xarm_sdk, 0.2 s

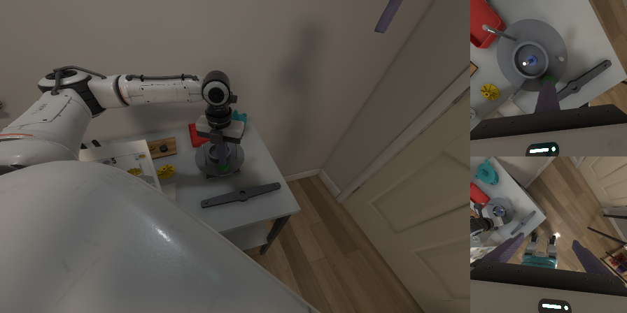R 439 -31 1335, 0 0 -100, 0 -100 0, 128. L 402 285 942, 0 0 -100, 34 -94 0, 0. Base. Head 35 48. Camera 135 45 1363, 55 38 -74, 57 -82 0
right.set_servo_cartesian([439.3, -30.8, 1334.8, -180.0, 0.0, 0.0])
right.set_gripper_position(850)
left.set_servo_cartesian([402.4, 284.6, 942.0, -179.9, 0.2, 19.7])
left.set_gripper_position(0)
base.move(0.0, 0.0, 0.0)
head.move(34.9, 48.0)

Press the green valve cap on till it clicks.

right.set_servo_cartesian([439.1, -30.8, 1335.1, -180.0, 0.0, 0.0])
left.set_servo_cartesian([402.5, 284.6, 945.2, -179.9, 0.1, 19.7])
left.set_gripper_position(1)
base.move(-0.1, 0.1, 0.0)
